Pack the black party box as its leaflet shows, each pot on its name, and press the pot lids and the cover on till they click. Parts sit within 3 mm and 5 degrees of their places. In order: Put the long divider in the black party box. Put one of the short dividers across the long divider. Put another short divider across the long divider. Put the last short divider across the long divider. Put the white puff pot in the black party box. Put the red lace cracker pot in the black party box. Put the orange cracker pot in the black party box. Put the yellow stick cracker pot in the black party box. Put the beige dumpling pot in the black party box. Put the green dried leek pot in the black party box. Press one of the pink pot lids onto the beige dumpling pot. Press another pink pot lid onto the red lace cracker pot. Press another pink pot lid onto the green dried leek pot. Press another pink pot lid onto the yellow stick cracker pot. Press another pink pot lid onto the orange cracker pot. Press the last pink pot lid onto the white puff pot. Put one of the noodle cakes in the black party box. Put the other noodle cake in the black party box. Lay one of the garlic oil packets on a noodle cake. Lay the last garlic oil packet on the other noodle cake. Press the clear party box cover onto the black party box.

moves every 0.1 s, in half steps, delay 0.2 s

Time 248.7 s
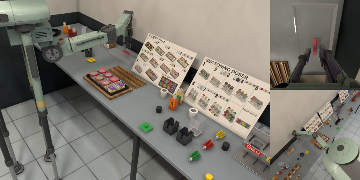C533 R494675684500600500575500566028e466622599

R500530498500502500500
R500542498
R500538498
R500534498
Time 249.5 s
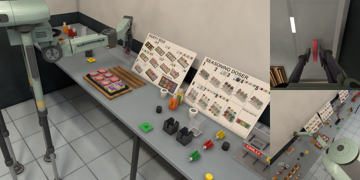C533 R494685684500600500576500565028e468627598

hold
R500500500500500500472
hold
hold
hold
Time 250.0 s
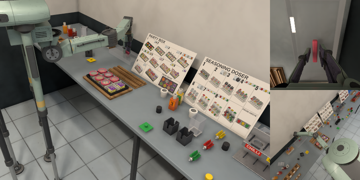C533 R494686684500600500576500565027e468627598

hold
hold
hold
hold
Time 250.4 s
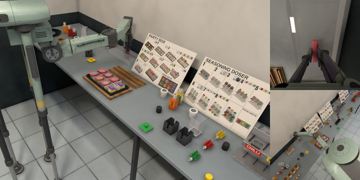C533 R494686684500600500576500565013e468627597

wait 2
R500476500
R500450500
R500416500
R500398500
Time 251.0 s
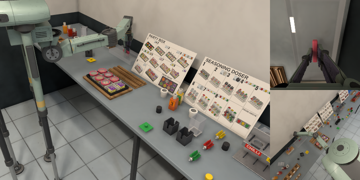C533 R494683684500600500576500565013e468627597

R500386500
R500386500
R498382500
R500380500
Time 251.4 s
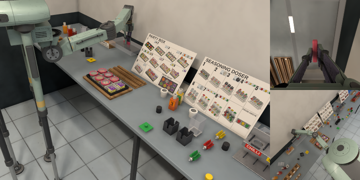C533 R494662684500600500576500565013e465617599

R500382500
R496390498
R486424477
R474460453
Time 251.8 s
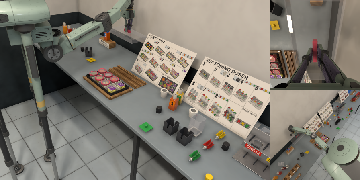C533 R494638684500600500576500566013e457606606

R470488437
R461506424
R452524413e555510380
R446536403
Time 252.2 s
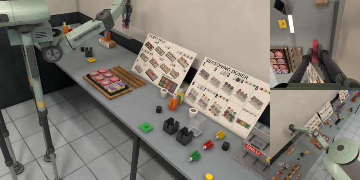C533 R489630674501600500576499565013e461600596

R447536401
R447538399
R449538397
R455538396
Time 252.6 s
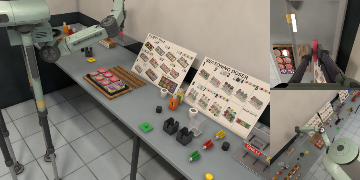C533 R478637655501600500576499566013e470601571

R461538394
R468540391
R474540387
R480538390
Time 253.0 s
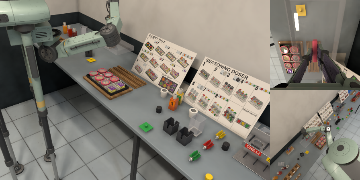C533 R470644633501600500576499566013e473605548

R484538386e465510380
R490536389e454504381
R494538387e450520383
R496540389e448536391
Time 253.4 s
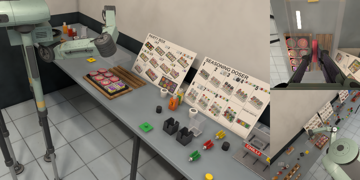C533 R466652610501600500576499566013e469609525

R498544387e428516389
R499546396e423512399
R499548403e427526413
R500548428e447538437
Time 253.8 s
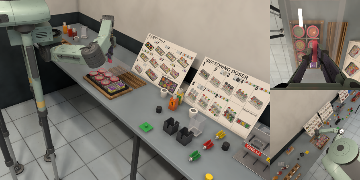C533 R466661587500600500576500566013e457614501

R500542454e465530461
R500528480
R499518492500498500500
hold
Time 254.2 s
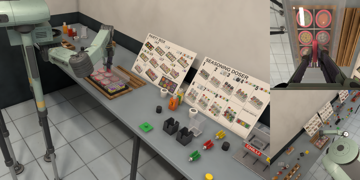C533 R466670574500600500576500565013e445620487

R500502498500500500500
hold
hold
R500518500
R500532500
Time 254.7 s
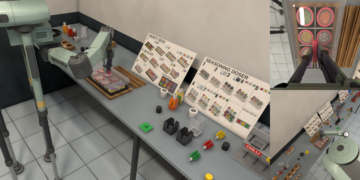C533 R466672574500600500575500566013e444621486

R500530500
R500512500
R500502500
hold
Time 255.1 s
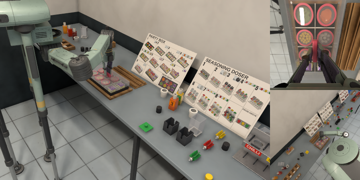C533 R466677574500600500575500566013e444624486

hold
R500502500
R500506500
R500510500
R500510500
R498510500
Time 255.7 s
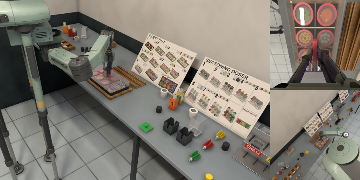C533 R466678574500600500575500566013e444624486

R498510500
R500512500
R500516500
R500520500
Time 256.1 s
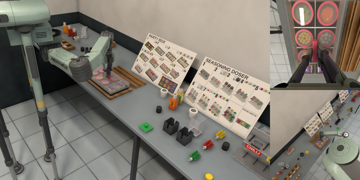C533 R466679573500600500575500566013e445625486

R500524500
R500500500
hold
hold
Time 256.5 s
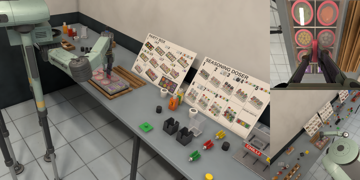C533 R466680573500600500575499566013e445625486

hold
hold
hold
R500500500500500500512
hold
